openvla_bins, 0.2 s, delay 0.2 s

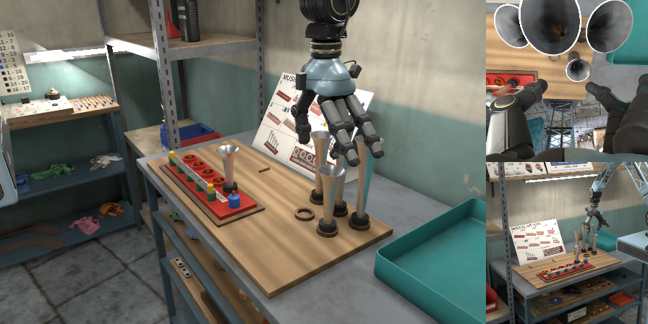R 163 -43 754, 3 91 42, 51 35 -79, 72, tips 0 -49 176, 30 125 157, 0 46 178, -30 123 158. Base. Camera 523, -4 -91 -42

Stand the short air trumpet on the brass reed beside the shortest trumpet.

131 135 129 128 125 127 121 128 128 128 128 128 128 128 128 128 128 128 128 128 128 128
